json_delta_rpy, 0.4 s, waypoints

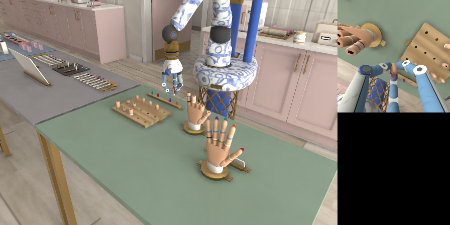R 431 -122 151, 3 9 -100, -36 -93 -10, 12, tips 0 -14 146, 13 7 146, -11 7 146. Base. Camera 1420 226 622, -82 -31 -49, -36 93 2

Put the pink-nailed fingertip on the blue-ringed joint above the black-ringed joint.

{"arm": {"position": {"x": 23.8, "y": 57.7, "z": 52.1}, "rotation": {"roll": 5.5, "pitch": -1.7, "yaw": -0.6}, "grip": 0.00, "thumb": {"thumb_x": 0.0, "thumb_y": 14.2, "thumb_z": -7.6}, "index": {"index_x": -20.1, "index_y": -11.1, "index_z": -12.9}, "middle": {"middle_x": 17.6, "middle_y": -10.0, "middle_z": -11.6}}}
